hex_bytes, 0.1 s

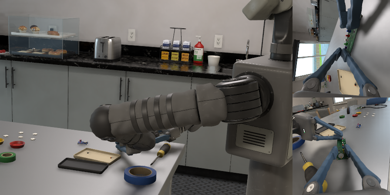R 8 590 1724, -86 32 -39, -42 0 91, 24. L -78 585 1684, -37 41 84, 16 91 -37, 0. Camera 615, 1 22 97, 100 -5 0

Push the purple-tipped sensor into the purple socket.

800800800800800800CE87F980C7FC800800800FEF
